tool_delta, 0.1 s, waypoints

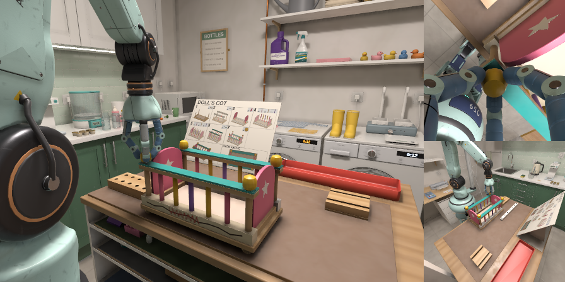R -171 182 596, 0 100 1, 98 0 -21, 21, tips 0 -19 147, 16 10 146, -16 9 147. Base. Camera 354, 0 24 97, 100 1 0

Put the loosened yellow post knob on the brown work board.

R500501500500500419486t500513494i485490491m517491491 B500500500
